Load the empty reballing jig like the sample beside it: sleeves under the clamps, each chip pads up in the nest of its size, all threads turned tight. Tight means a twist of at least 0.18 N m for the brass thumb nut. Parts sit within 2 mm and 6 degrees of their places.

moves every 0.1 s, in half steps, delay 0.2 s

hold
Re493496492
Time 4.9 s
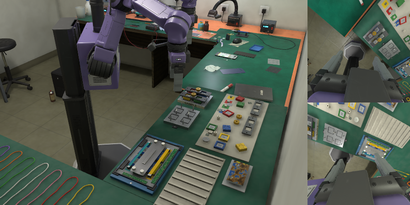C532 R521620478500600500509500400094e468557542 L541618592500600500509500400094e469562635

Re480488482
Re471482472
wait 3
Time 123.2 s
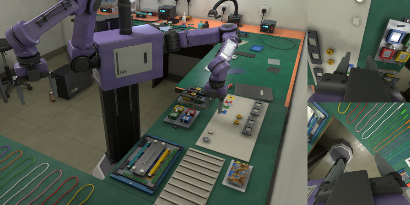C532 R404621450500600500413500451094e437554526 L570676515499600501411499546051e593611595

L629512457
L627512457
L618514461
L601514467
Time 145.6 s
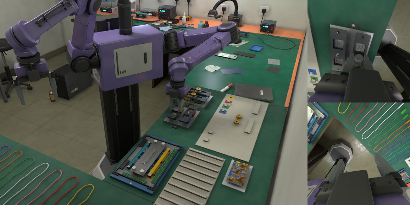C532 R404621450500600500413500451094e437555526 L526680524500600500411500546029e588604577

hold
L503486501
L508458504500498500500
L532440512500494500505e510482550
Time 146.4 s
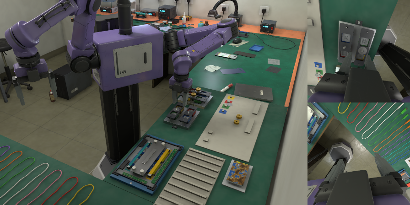C532 R403621450500600500413500451094e436554526 L532672526500600500410500543041e590602583

L641512553502486499500e508564638
L642518554502486499500
L642520554501486497500
L642522556501486497500
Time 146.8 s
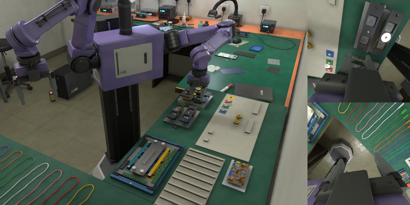C532 R404620450500600500413500451094e436555526 L553671534499600500407499536041e593609605

L643520554501486497500
L641524553502486499500
L636528552502486499500
L617538546502488499500
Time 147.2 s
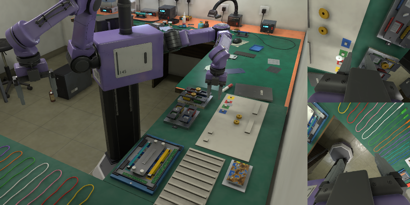C532 R404620450500600500413500451094e436554526 L576674542500600499404500529041e591619623

L590546537501490497500
L560542523501492497500
L533528514
hold
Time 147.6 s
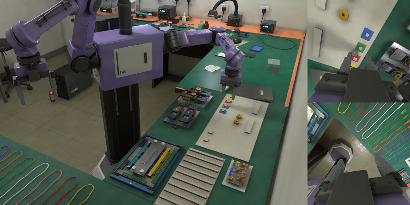C532 R404620450500600500413500451094e436554526 L593680549499600500403499523041e587625632

hold
hold
hold
L499516498
L499532496
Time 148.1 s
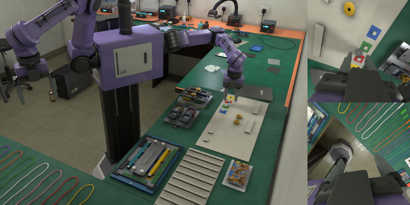C532 R404621450500600500413500451094e436554526 L596682550500600500402500521041e586625633

L499540496
L499536498
L499524498
L499514498
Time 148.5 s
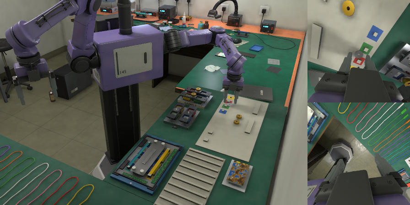C532 R404621450500600500413500451094e437554526 L596686550500600500402500521041e587625633

L498508501
hold
hold
hold
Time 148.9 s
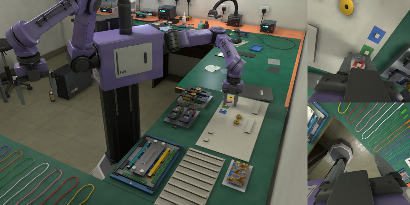C532 R404620450500600500413500451094e437554526 L596689549500600500402500521041e587625632

L500502500500500500483
hold
hold
hold
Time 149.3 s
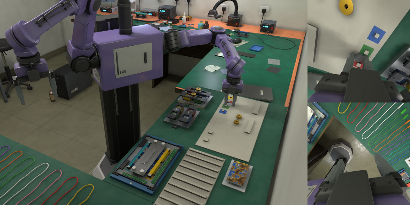C532 R403621450500600500413500451094e437554526 L596689550500600500402500521029e587625632

L500502500500500500493
L500502500500500500504
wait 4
L492476496500502500500
L479452489500506500500
L448436470500510500500
L418438451500512500500
L394454437500514500500
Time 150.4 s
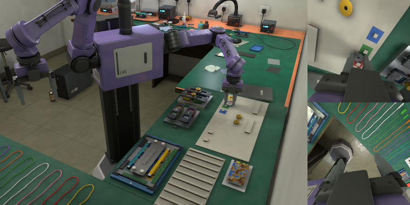C532 R404620450500600500413500451094e437554526 L595686549500600500402500522029e587625632

L381470431500516500500
L375482427500516500500
L370488426501516502500e522446385
L370490426499516503500
